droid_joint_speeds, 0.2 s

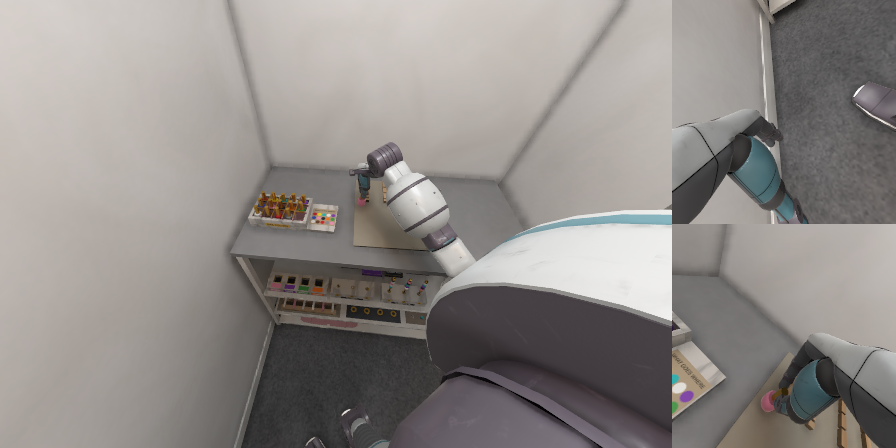R joints 20 34 6 104 19 -82 25, 647 -507 938, 0 -1 -100, 91 -41 0, 1, tips 22 41 153, 25 72 154, 9 54 89. L joints -10 11 -4 49 1 -23 -5, 78 366 272, -48 25 -84, -85 9 51, 119, tips 22 14 152, 30 -130 154, 6 -130 154. Torso joints 563. Base. Head -32 49. Camera 103 -41 1540, 56 -35 -75, -52 -85 0

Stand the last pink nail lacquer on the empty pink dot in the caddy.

[0.08, 0.00, -0.11, 0.11, 0.11, -0.07, -0.11, 1.00, 0.000, 0.000, 0.000, 0.000, 0.000, 0.000, 0.000, 0.002, -0.017, 0.00, 0.00, 0.00, 0.00, 0.00, 0.00, 0.00, 0.00, 0.000, 0.000, 0.000, 0.000, 0.000, 0.000, 0.000, 0.000, 0.000, 0.000, 0.000, 0.000, 0.00, 0.00, 0.00]
